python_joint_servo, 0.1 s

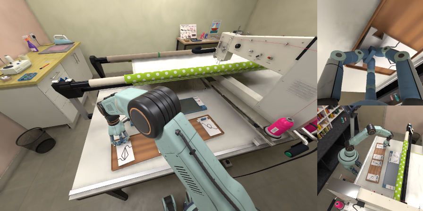R joints -35 41 77 1 67 -153, 411 333 25, -24 -3 -97, -96 -13 24, 13, tips 0 -11 142, 13 10 144, -13 10 144. Torso joints 229. Base. Head -14 44. Camera 54 190 630, 70 -17 -70, -24 -97 0
arm.servo_j([-0.609, 0.714, 1.339, 0.012, 1.166, -2.670])
arm.gripper.move(0.013)
arm.move_thumb(0.000, -0.011, 0.142)
arm.move_index(0.013, 0.010, 0.144)
arm.move_middle(-0.013, 0.010, 0.144)
torso.move(0.229)
base.move(0.000, 0.000, 0.000)
head.move(-0.244, 0.769)

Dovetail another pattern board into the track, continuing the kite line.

arm.servo_j([-0.612, 0.696, 1.363, 0.004, 1.141, -2.664])
arm.gripper.move(0.016)
arm.move_thumb(0.000, 0.008, 0.130)
arm.move_index(-0.017, -0.010, 0.119)
arm.move_middle(0.017, -0.010, 0.119)
